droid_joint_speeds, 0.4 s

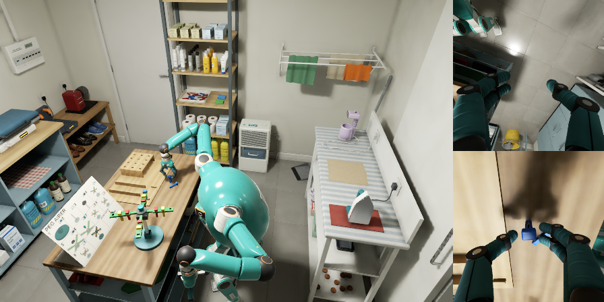R joints 110 131 -107 127 -84 72 41, 276 -491 887, -1 0 -100, -90 43 1, 34, tips 0 -26 145, 12 25 147, -12 25 147. L joints 133 129 -93 123 -72 104 103, 295 465 1042, 1 1 -100, 16 99 1, 59, tips 0 39 145, 12 -37 146, -12 -37 146. Torso joints 425. Base. Camera 322 1119 2201, -23 -78 -58, -96 29 -2

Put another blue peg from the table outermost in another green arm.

[0.00, 0.00, 0.00, 0.00, 0.00, 0.00, 0.00, 0.82, 0.000, 0.013, 0.000, 0.000, -0.015, 0.000, 0.000, -0.014, 0.000, 0.00, 0.00, 0.00, 0.00, 0.00, 0.00, 0.00, 0.53, 0.000, 0.000, 0.000, 0.000, 0.000, 0.000, 0.000, 0.000, 0.000, 0.000, 0.000, 0.000, 0.000]
